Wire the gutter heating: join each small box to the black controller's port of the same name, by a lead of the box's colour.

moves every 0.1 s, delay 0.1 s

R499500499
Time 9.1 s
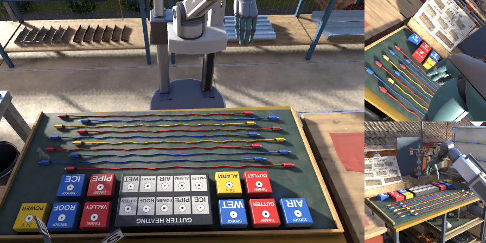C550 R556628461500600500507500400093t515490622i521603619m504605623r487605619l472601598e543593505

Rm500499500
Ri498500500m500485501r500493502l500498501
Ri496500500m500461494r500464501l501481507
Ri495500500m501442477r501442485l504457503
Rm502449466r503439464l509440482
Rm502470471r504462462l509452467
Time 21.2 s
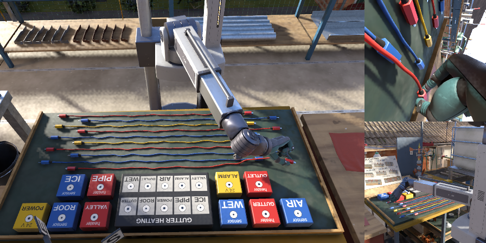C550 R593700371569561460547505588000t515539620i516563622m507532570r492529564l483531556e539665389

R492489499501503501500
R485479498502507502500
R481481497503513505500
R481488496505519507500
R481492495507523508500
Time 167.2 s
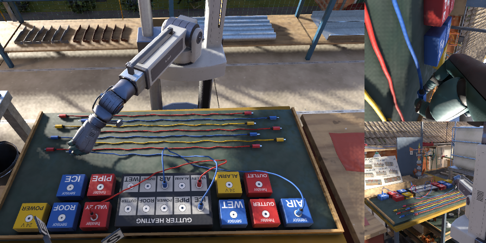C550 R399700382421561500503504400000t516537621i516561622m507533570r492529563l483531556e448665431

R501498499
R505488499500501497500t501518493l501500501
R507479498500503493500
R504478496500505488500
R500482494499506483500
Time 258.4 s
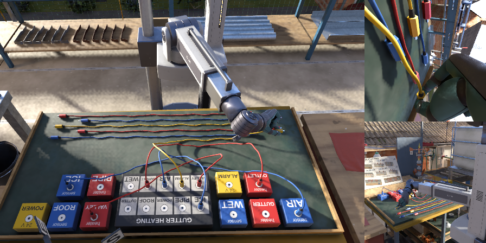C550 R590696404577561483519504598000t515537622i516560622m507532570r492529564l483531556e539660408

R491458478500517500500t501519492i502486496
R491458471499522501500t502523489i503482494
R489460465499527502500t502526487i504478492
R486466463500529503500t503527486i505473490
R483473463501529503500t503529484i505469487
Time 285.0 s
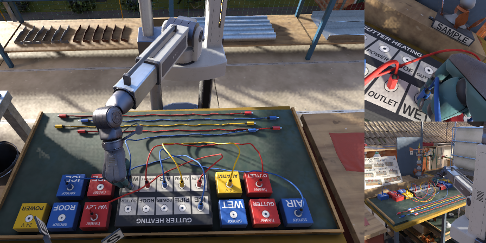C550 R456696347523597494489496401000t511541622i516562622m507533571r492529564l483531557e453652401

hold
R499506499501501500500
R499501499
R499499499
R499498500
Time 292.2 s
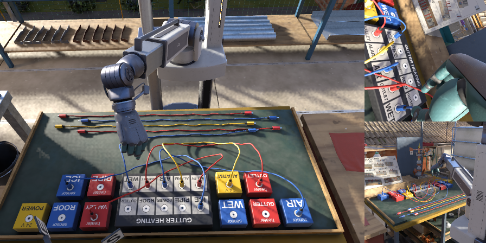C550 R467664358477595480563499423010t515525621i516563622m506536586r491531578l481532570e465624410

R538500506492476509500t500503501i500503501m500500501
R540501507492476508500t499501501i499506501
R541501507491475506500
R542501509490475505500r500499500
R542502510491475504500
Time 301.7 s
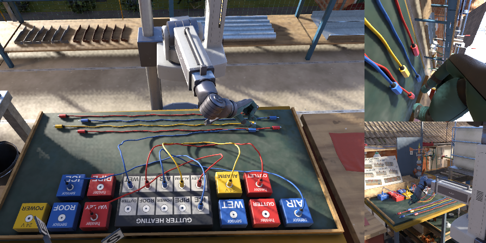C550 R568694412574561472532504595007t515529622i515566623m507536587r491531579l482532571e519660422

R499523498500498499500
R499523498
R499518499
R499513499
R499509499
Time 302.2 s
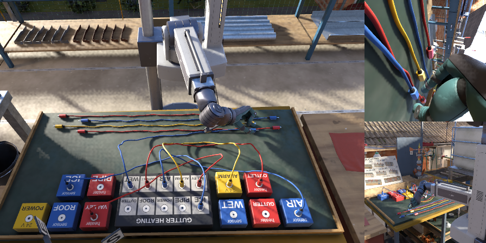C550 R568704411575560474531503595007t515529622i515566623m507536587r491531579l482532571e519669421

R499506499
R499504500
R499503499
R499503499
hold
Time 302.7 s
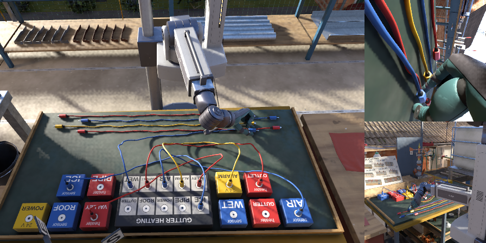C550 R568706411576560474531503595007t515529622i515566623m507536587r491531579l482532571e519670421

hold
R499500499i500501500
R499497499
R500497497
R500499494
R499501492
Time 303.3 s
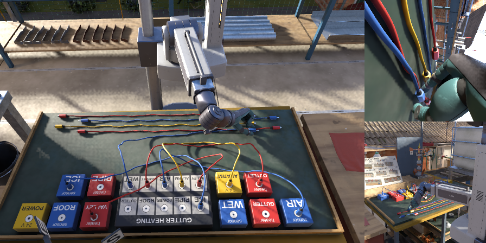C550 R568705411575560474531503595008t515529622i515567623m507536587r491531579l482532571e519670420

R498502492
R499502496i500499500
R500503499
R500503500i500497500
R499503499i500497500
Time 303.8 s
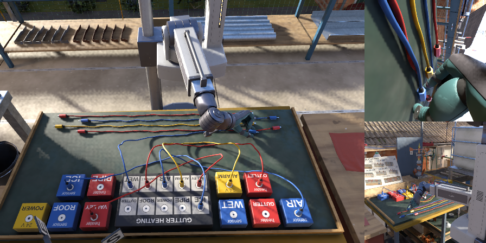C550 R568706409575560474531503595008t515529622i515567623m507536587r491531579l482532571e519670419

hold
R499503499
hold
Ri500497500
Rt500502500i501496500
Rt500505500i501494499
R499502499
Rt500505500i501495499
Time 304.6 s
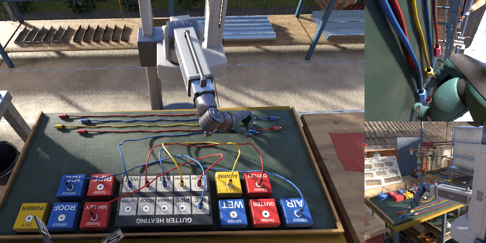C550 R568706409576560474531503595005t515532622i515567623m507536587r491531579l482532571e519670419

Rt500504500i500497500
Rt500504500
Rt500504500
Rt500504500i501495499
Rt500504500i501494499
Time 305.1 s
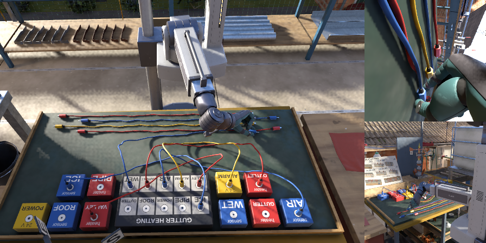C550 R568706409576560474531503595000t515537622i515567623m507536587r491531579l482532571e519670419

Rt500499500i501495500
Rt501507497i501493499m500500499r500500498
Rt503521490i504478495m500498496r500499496l501499497
Rt505532481i506465487
Rt505533480i507462485m500498496r500499496l502499496
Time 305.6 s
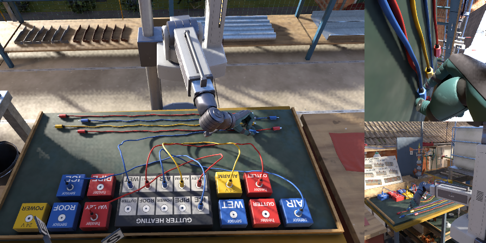C550 R568706409576560474531503595000t515541621i515566623m506536585r491531577l482532569e519670419

Rm500498496r500499496l502500496
Rm500498496r500499496l502500496
R499503498i507462484m500498496r500499496l501499496
Rm500498496r500499496l501499496
Rr500499496l500499496
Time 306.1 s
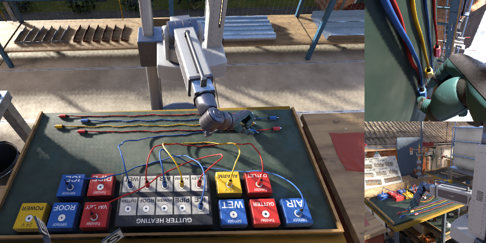C550 R568706409576560474530503595000t514542620i515566623m506536583r492530572l484531562e519670419

Rm500499496r500499496
Rm500499496r500499496l500500498
Rm501499496r500500496l501501498
Rm501499496r500500496
Rm500499496l500501499
hold
Rm500499496r500500497
hold
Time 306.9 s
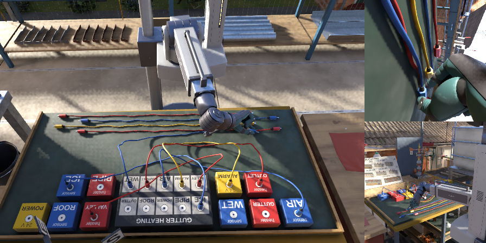C550 R568706409576560474530503595000t514543620i515566623m507534575r492528564l483531556e519670419

R499502498m500499496
R499501498
Rm500499497
R499499498
R499497498500500500500
R499495499
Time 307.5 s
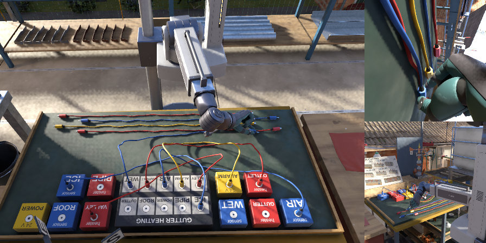C550 R568706409575560474530503595000t514543620i516565623m507533571r492528564l483531556e519670419

R498492499
R497488499
R497487500
R498491500
hold
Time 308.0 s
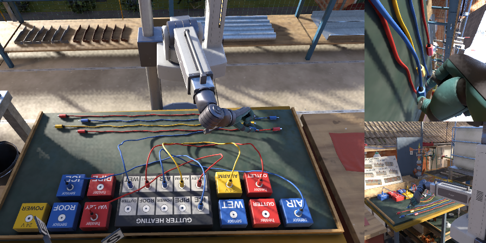C550 R568700409575560474530503595000t515542620i516565623m507533571r492528564l483531556e518665419

hold
hold
R500508499502499500500
R501514499504499500500
R501513499
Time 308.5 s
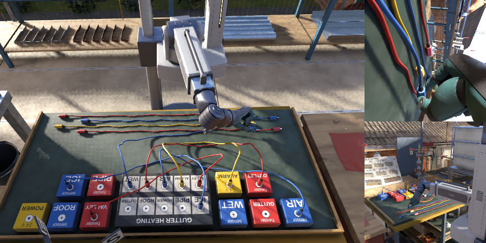C550 R568703409576561476530501596000t515542620i516565623m507533571r492528564l483531556e519668418

R500508499
R499504499
hold
R499500500
hold
Ri507464485m500499499
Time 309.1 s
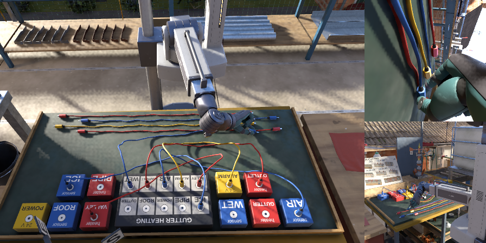C550 R568705409576561477530500596000t515542620i516565623m507533571r492528564l483531556e519670417

Rt504522488i505472490m500500502r500501502l500500502
Rt502503497i502488497m500500508r499501506l500500508
Rt501489501i501500500m500502510r499502513l500501512
Rt500487501i500502500r499502510l500500507
Rt499488501i499503500r500502506
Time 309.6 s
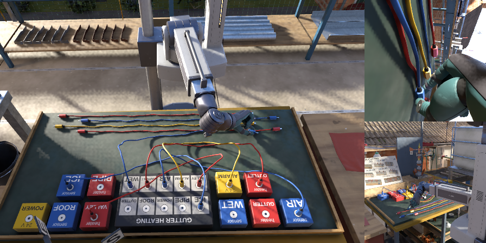C550 R568705409576561477530500596000t515534621i516564622m507534580r491530575l483531566e519670417

Rt499494501i499503501m499502507r500501502l500501502
Rt500499501i499503501m500501506l500501505
R499499499t500501500i500501500m500501505r500500501
R499495499499500500500i500499500m500501502l500501502
R500489500497500500500l500500501
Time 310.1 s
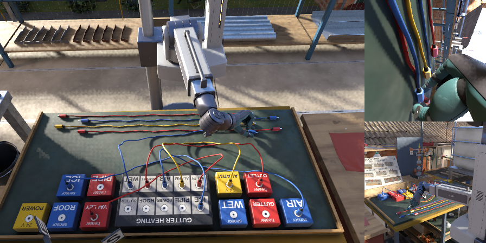C550 R568704409575561476530501596008t515529622i515567623m506536587r491531578l482532570e519669418

R500483500496500501500
R499479500497500501500l500500501
R499479499
R499483499502500499500
R499490499
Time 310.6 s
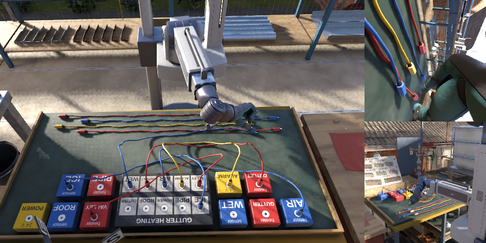C550 R568694409575561474530504595007t515529622i515566623m506536587r491531578l482532570e519660419

hold
hold
hold
R499512500500502500500
R499523500500504500500
R498524500500504500500
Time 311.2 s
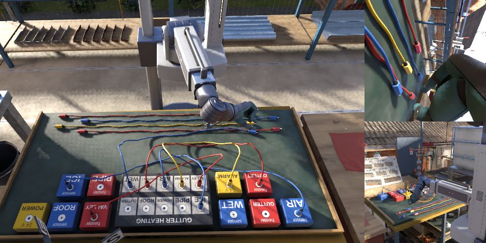C550 R568697409575561473532503595007t515529622i515566623m506536587r491531579l482532570e519664420

R498519500500503500500
R499514500500502500500
R499510500
R499506500
R499504499
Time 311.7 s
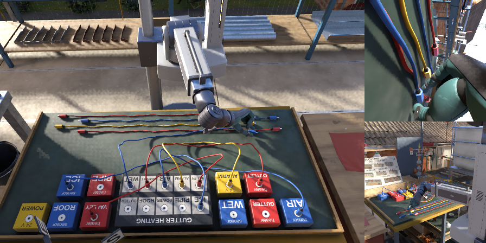C550 R568706410574561470535503594007t515529622i515566623m506536587r491531579l482532570e518670422

R499503499
R499503499
hold
hold
R499500499
R499497499i500501500
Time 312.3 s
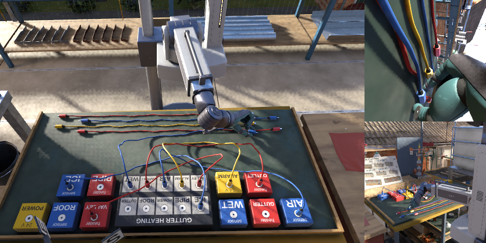C550 R568706409574560470535503593007t515529622i515566623m506536587r491531579l482532570e518670421

R499498497
R498499494
R498500492
R498501493i500499500
R498502496
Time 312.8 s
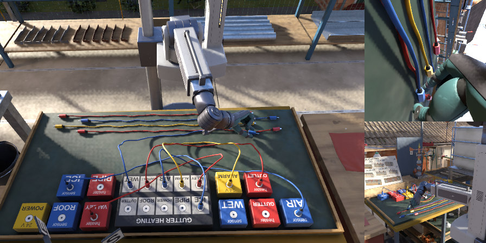C550 R567705407574561470535503594008t515529622i515567623m506536587r491531579l482532570e518670419

R499503499
R500503500i500497499
R499503500
R499503499i500497500
hold
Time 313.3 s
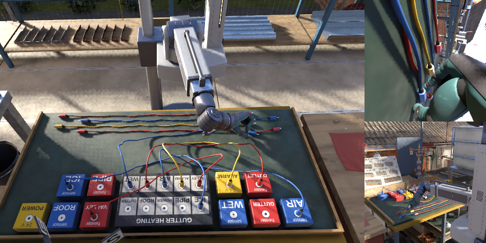C550 R567706407574560470535503593008t515529622i515567622m506537587r491531579l482532570e518670419

hold
hold
Rt500501500
Rt500504500i501494499
hold
Rt500504500i501495499
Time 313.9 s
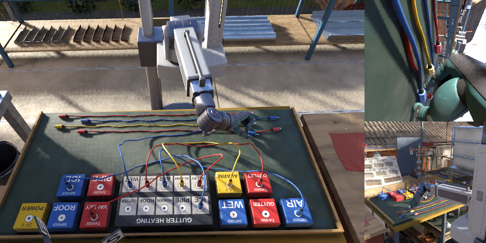C550 R567706407574560470535503594005t515532622i515567623m506537587r491531579l482532570e517670419

Rt500504500i500497499
Ri500498500
Rt500503500i500502500
Rt500503500i500504500
Rt500503500
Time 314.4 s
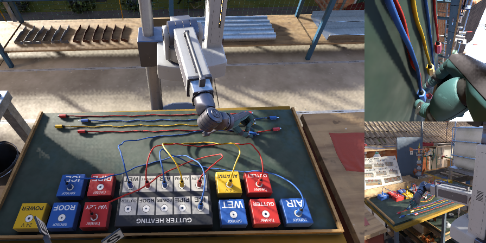C550 R567706407574560470535503593001t515536622i515568623m506537587r491531579l482532570e517670419

Rt500503500
Rt500503500i500504500
Rt500503500i500505500
Rt500504500i500505501
Ri500505501
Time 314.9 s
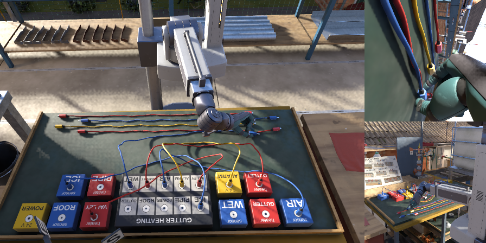C550 R567706407574561470535503593000t514539622i515571623m506537587r491531579l482532570e517670419

Rt501505500
Rt501502499i500497500
Rt503516493i503482497m500498497r500499497l500500499
Rt505529484i505468491m500498496r500499496l501499497
Rt506536478i507460485m500498496r500499496l502499496
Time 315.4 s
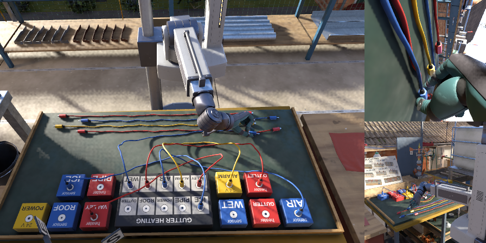C550 R567706407574561470535503594000t514542621i515569623m506537586r492531577l482532569e517670419

Rt506534479m500498496r500499496l502499496
Rm500498496r500499496l502499496
Rt506530481m501498496r500499496l501499496
R499503498m501498496r500499496l501499496
Rm500498496r500499496
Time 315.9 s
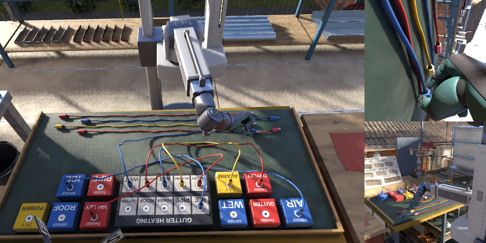C550 R567706407574561470535503594000t515545620i516564622m506537583r492529572l484530562e518670419

Rm500498496r500499496l500500498
Rr500499496l500501498
Rm500499496r500499496
hold
Rm500499496r500500497l500501499
Rm501499496l500501499
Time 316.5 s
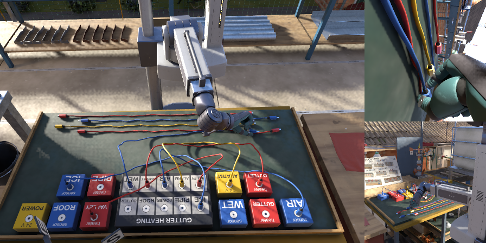C550 R567706407574560470535503594000t515545620i516564622m506537579r492528567l483530558e517670419

hold
Rm500499496r500501498
R499502498
hold
R499501498m500498498r500500498
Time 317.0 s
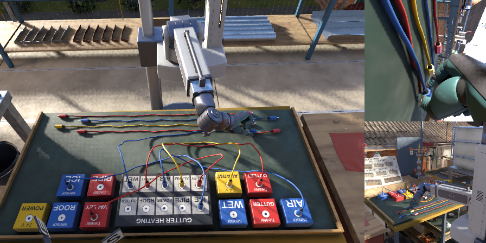C550 R567706407574561471535503594000t515546620i516563622m506536575r492529565l483531557e518670419

R499500498
R499499498
R499497499m501499497
R499494499t505529482i505471488
R498492500t503522488i503479493m500499497r499500498l501500499
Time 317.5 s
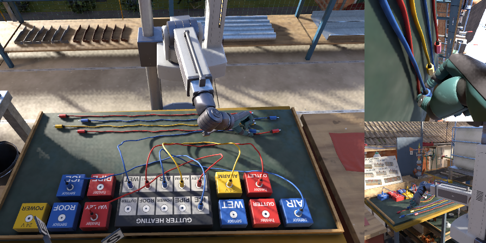C550 R567705407574561470535503593000t516546620i517561622m507534573r492528564l483531557e518669419

R498489500t501514494i501488497m500499498
R497487500t501513494i501489497
R497490500m500499498l500500501
Rt502514493i502488497
hold
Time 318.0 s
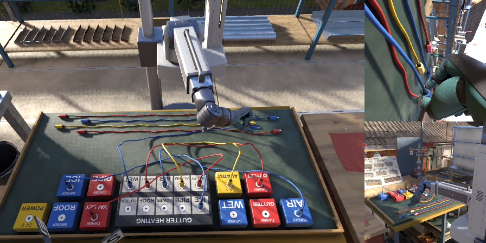C550 R566700407573561470535503593000t515545621i516562622m507533571r492528564l483531556e517665420

hold
R495487498500501500500
R491473497500503500500
R489464493500508500500
R489458488499513501500t502517491i502484495
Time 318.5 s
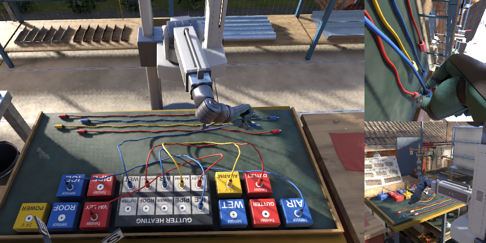C550 R564692406572561467539503592000t515545621i516563622m507533571r492528564l483531556e514657421

R490454481499519502500t503521489i503480494
R490453474500524503500t504524487i504477492
R490462471501526504500t504527484i504474490
R490472470502527505500t505530481i505471488
R491481470504527506500t506532480i503471487
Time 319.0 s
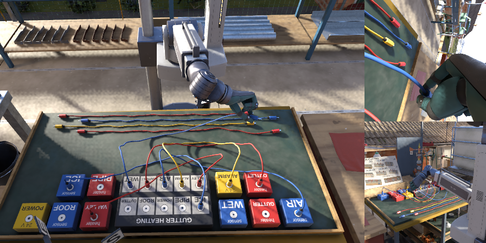C550 R558670393549566443571507570000t515545621i519559622m507533571r492528564l483531556e512637424

R491487470505527506500t507532479
R492492470506527506500t508532479i504473488
R492495470508526506500
R492497470510525505500
R492498470511525505500
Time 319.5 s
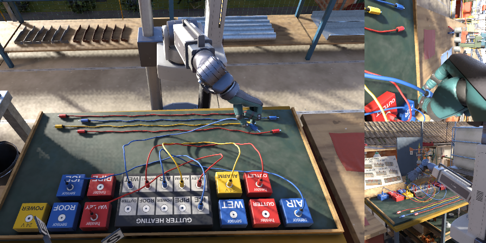C550 R552665377510578438595511529000t513545620i517559622m507533571r492528564l483531556e518627419

R492499471512525504500t509532479
R492499471513524503500
R492499471514524502500
R492499471515524500500
R491500472515523499500t510532479
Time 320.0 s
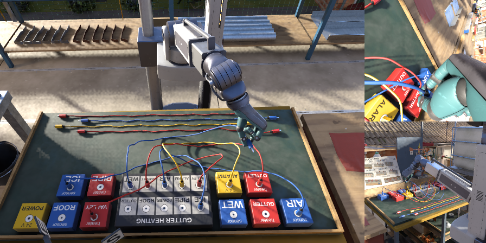C550 R547664362481590462598515487000t513545620i517559622m507533571r492528564l483531556e524621402

R490500472515522498500t510529481i504477490
R490500473515522496500t509522488i502485495l501500500
R490500473515522495500t507515493i501494498m500499498
R489501474515521494500i501493498
R489502475515521492500m500499499l501500501
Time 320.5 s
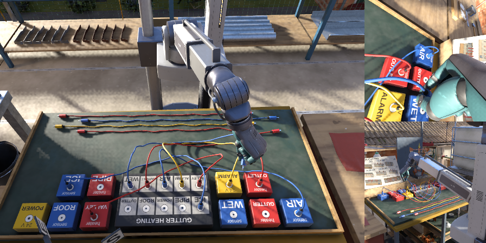C550 R543665349478598499586519452000t517545621i517561622m507533570r492528563l483531556e522617380

R489502476515521491500t503514494i501490498
R489503476514521490500
R488504477513521489500
R488505478513520487500t501515493
R488505479512520486500
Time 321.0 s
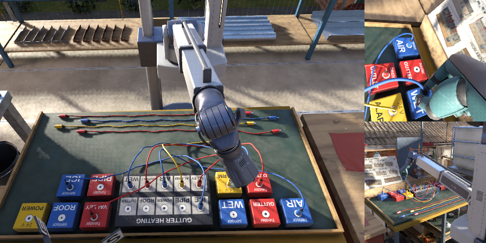C550 R538666337503595531565522427000t518544621i516561622m507533570r492528563l483531556e511620362

R488506480511520486500
R487507481511520485500
R488508481510520484500
R488510482509520484500
R489515484508519484500
